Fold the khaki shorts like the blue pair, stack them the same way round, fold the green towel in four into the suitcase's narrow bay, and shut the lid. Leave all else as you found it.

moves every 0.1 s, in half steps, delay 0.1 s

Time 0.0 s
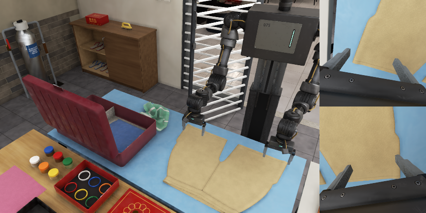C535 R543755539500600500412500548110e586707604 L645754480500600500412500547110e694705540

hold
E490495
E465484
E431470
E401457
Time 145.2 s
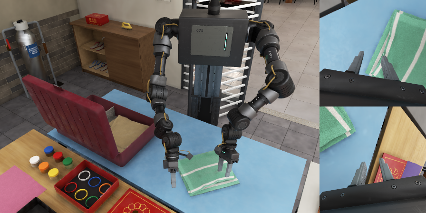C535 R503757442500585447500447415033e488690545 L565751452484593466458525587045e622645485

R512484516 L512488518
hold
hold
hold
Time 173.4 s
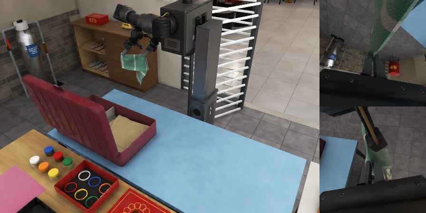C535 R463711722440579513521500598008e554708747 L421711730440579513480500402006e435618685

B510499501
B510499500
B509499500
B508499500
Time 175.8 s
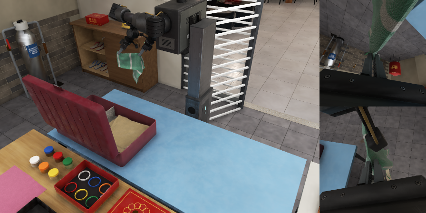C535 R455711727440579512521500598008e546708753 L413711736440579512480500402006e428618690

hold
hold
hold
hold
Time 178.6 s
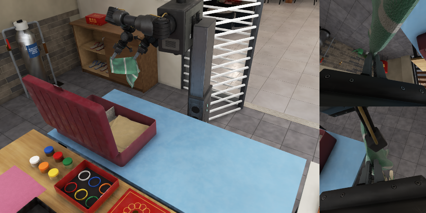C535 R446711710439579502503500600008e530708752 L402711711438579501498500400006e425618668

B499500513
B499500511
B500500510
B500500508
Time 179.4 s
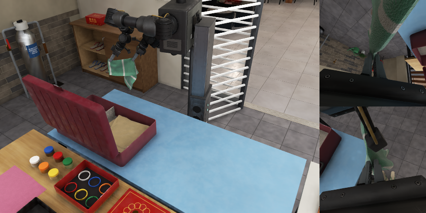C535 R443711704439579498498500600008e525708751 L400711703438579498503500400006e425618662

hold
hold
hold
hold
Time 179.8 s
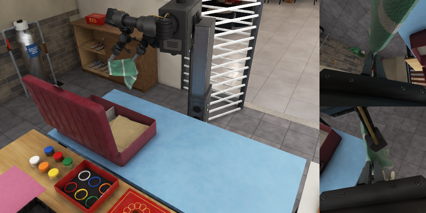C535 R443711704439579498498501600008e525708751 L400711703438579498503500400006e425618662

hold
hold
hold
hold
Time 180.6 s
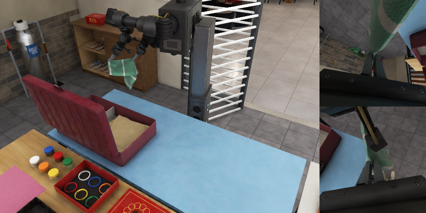C535 R443711704439579498498501600008e525708751 L400711703438579498503500400006e425618662

hold
hold
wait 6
B495500500
B482500500
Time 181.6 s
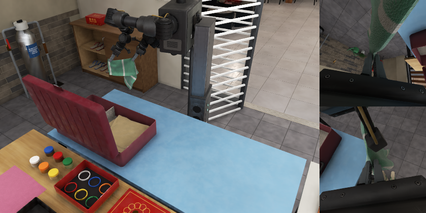C535 R443711704439579498498501600008e526708751 L400711703439579498503500400006e426618661

B466500499
B456500497
B457500496
B467500497
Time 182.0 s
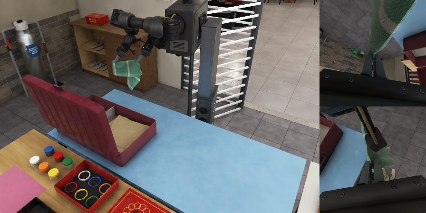C535 R459711697439579498498500600008e541708744 L416711696438579498503500400006e440618655

B484500498
B496500503
B502500513
B502500526
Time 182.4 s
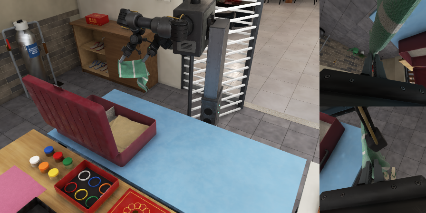C535 R461712696439579498497501600008e544708743 L418712695439579497504500400006e444618653

L506496493 B501500536
R511494489 L511492489 B499500543
B499500550
R497500499 B500500558
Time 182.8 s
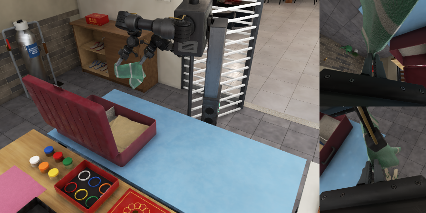C535 R459711683439579491485500599007e533708740 L416711676439579490516500401006e445618639

L494504502 B501500565
L496502499 B500500571
B500500575
B500500580
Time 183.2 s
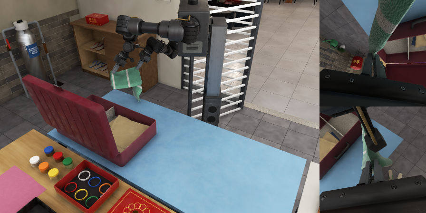C535 R453711661443579478465501594007e516708732 L413711646443579478535500407006e450618615

B500500582
R500500500 L500500500 B500500582
B500500583
R500500500500498500500 B500500582
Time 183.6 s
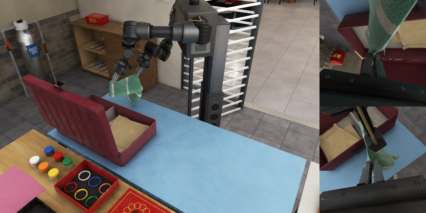C535 R455711631451579464441501581007e498708718 L421711605451579463559500420006e463618589

B500500580
B501500577
B501500573
R499500502 B500500567
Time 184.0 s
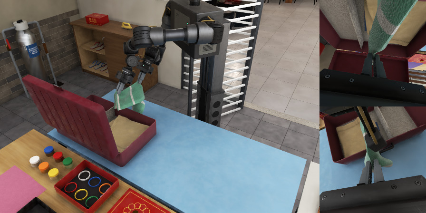C535 R462711610459579454426500567007e485708702 L433711578459579454574500433006e480618567

B500500559
B500500552
R501498503 L501498503 B500500544
B500500535
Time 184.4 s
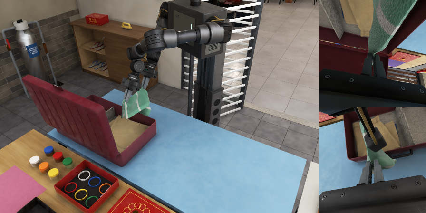C535 R470711595467579449416500555007e479708689 L447711558467579448584500446006e495618556

B500500526
R499500502 L498500503 B500500516
R498500503 L497500505 B501500506
B506500492
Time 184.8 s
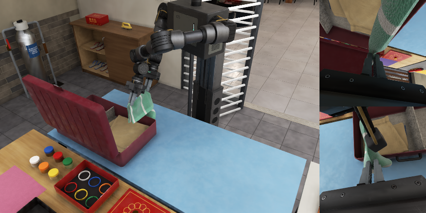C535 R473711590470579447413500550007e477708685 L452711552469579447587500450006e500618552

B515500476
R497500500500502500500 B526499460
R491502499 L491504499 B536498447
R488504500 L487506499 B542498438
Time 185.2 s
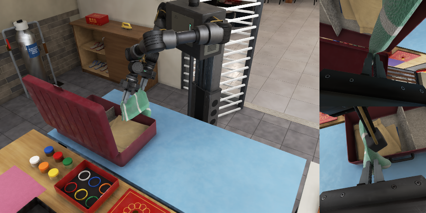C535 R456711596462579452421500562007e471707688 L430711561462579451579500439006e481618555

B546497432
B547497429
R503498503 L504496506 B545497433
L505496504 B540498440
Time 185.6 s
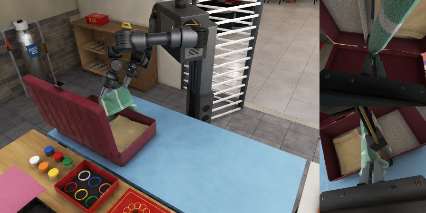C535 R432711608455579459433500575007e464708696 L400711578455579458567500426006e446618564

B532499451
B523499465
B512500480
R509496498 L509496496
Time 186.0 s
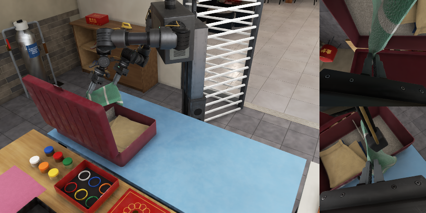C535 R418712617451579464442501581007e461708701 L383712591451579463559499419006e428618571

R509496496
hold
hold
hold
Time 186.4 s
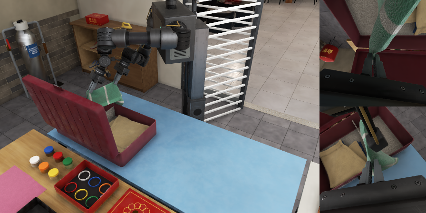C535 R420711616450579464442500581007e461708701 L385711591450579464559500419006e428618571

hold
hold
R504498501
L502498498
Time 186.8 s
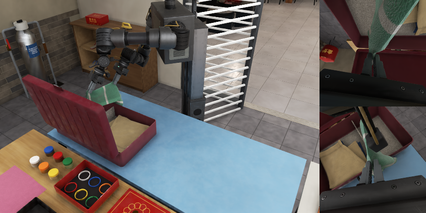C535 R419711616450579464442500581007e461708701 L384711591450579464559500419006e428618571

hold
hold
hold
hold
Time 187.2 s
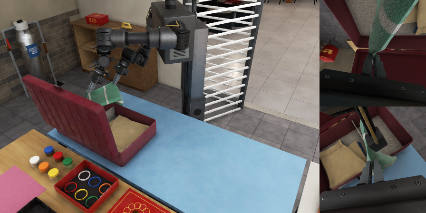C535 R419711616450579464442500581007e461708701 L384711591450579464559500419006e428618571

hold
hold
hold
hold
hold
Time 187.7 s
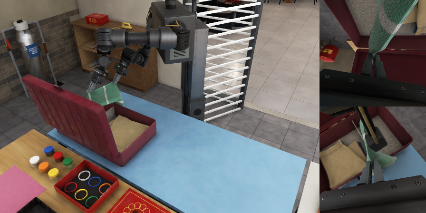C535 R419711616450579464442500581007e461708701 L384711591450579464559500419006e428618571

hold
hold
hold
hold
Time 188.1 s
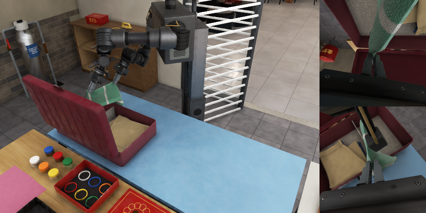C535 R419711616450579464442500581007e461708701 L384711591450579464559500419006e428618571

hold
hold
hold
hold
hold
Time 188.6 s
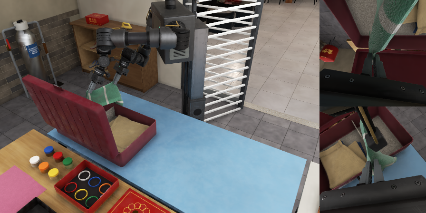C535 R419711616450579464442500581007e461708701 L384711591450579464559500419006e428618571

hold
hold
hold
Re509504496
Re520508490
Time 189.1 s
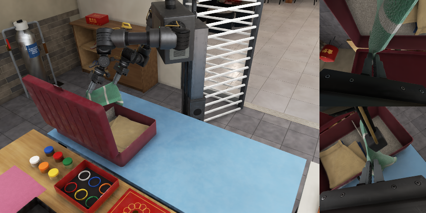C535 R419711616450579464442500581007e461708701 L384711591450579464559500419006e428618571

Re528510485
R496500499502500500500 L498500500502500500500
R492500498506498501500 L493500496506498501500
R482500498512496500500 L485500493512496500500
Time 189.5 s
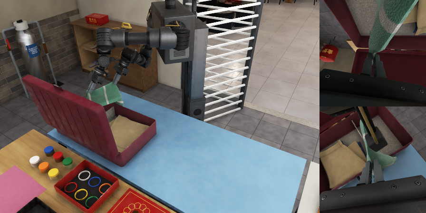C535 R419711616450579465442500581007e465709698 L384711591450579464559501419006e428618570

R474500497516496501500 L480502490516496501500
R470502496518496500500 L478502487518496502500
R470500498520496502500 L476502487518496502500
R469502500520496502500 L475502491518496502500
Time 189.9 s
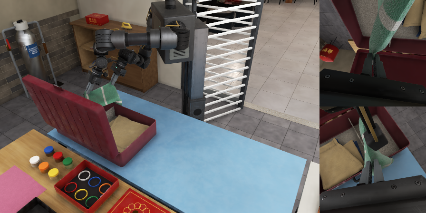C535 R414712616451583473439490579007e461708692 L380712589451582472561510422006e428617561

R469502502520494502500 L475502495520494502500
R467502503518494500500 L473502494520494502500
R465500503518496502500 L473502492518496502500
R465500501518496502500 L473502494518496502500
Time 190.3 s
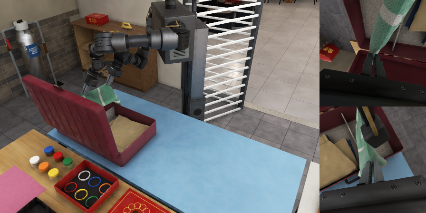C535 R407712616452586482436480574007e456705687 L375712587451585481564521426006e429619554

R465502503520494502500 L471502494518496502500
R465504503520494500500 L473502494518494502500
R464502505518494502500 L472502496518494502500
R462504504516496501500e486490479 L470504496516496503500
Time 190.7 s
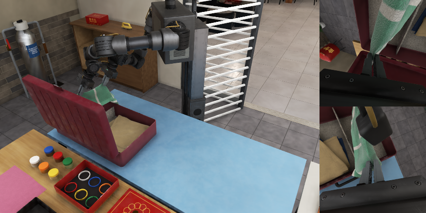C535 R400713616451587492434469568007e451702684 L369713586450586490567530432006e431621548

R458506506514496501500 L466506495514496503500
R456510505512496500500 L464510495510496502500
R452514506510496502500 L462516496510496502500
R449518508510496502500 L461520500510496502500
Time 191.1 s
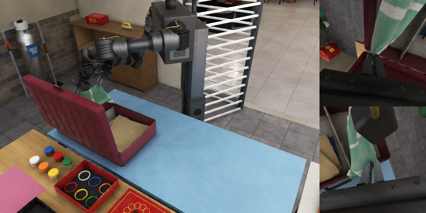C535 R391714617451587499432463563007e447699681 L362714585449586496568537437006e431624547

R449522510510496500500 L459522500510494502500
R451522508510496500500 L461524500509494504500
R453526509512496500500 L463526502509496504500
R460528508512496502500 L469528504510496502500
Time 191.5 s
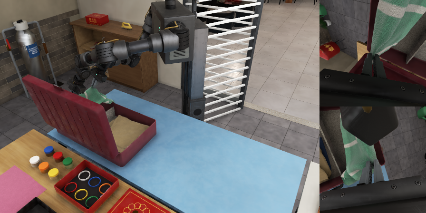C535 R379720619451587505431457558007e442696681 L353720585448585500570543442006e431631550

R465530509510496502500 L471528504510496502500
R471532510510496500500 L476532505510496502500
R480534510509498498500 L482532507508500500500
R486536507509502498500 L489538506509502498500
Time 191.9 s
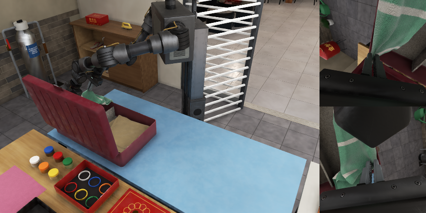C535 R374726621450586510429453553007e438693681 L348726586447585504571546447006e431638555

R490542508507504495500 L491542506509504496500
R491544506507504495500 L491544504508504493500
R493542505507504495500 L492544507507506495500
R497534504505502497500 L495536505505504497500
